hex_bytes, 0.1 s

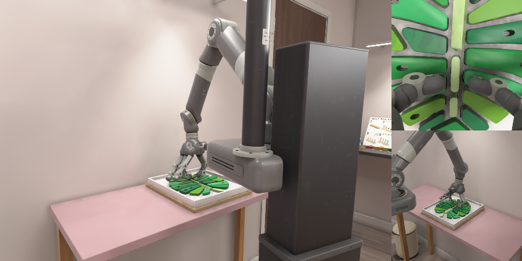R -1 353 1144, 7 98 -17, -77 -5 -63, 30, tips 0 -27 158, 30 124 157, 0 26 161, -30 121 160. Base. Camera 1259, 0 12 99, 100 -1 0

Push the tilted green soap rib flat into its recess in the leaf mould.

8678117288008188018A680076C86B80080080080082A812800800800800800800
